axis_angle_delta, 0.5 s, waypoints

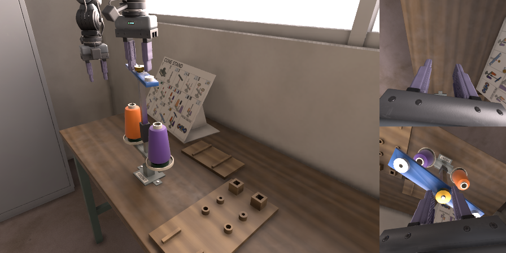R 286 12 370, 0 0 -100, -61 79 0, 35. L 282 382 253, 0 0 -100, 99 -13 0, 42. Base. Camera -9 -592 528, 54 70 -46, 80 -61 1

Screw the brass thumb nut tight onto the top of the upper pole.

right position: 0.0 0.0 0.1; rotation: 0.00 0.00 1.00 54.8
left position: 0.0 0.0 0.0; rotation: 0.65 0.16 0.75 0.2
base: 0.0 0.0 0.0
